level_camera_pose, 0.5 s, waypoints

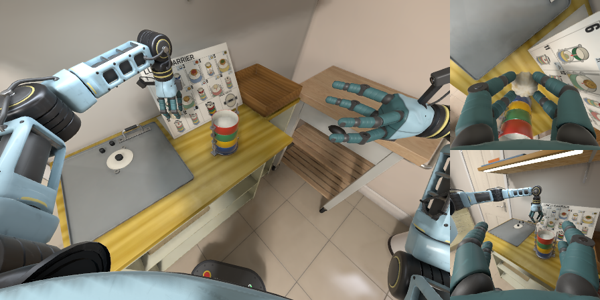R 228 213 272, -95 7 32, 32 3 95, 112, tips 19 -66 131, 19 66 131, -19 66 131, -19 -66 131. L -190 400 500, 0 100 0, 1 0 100, 24, tips 19 19 131, 19 -22 131, -19 -22 131, -19 22 132. Base. Camera 567, 0 78 62, 100 0 0
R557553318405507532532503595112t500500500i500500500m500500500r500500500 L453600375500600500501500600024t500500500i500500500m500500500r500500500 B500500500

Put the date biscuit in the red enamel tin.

L501585369500600500501500600009t500497499i500506499m500506498r500492498
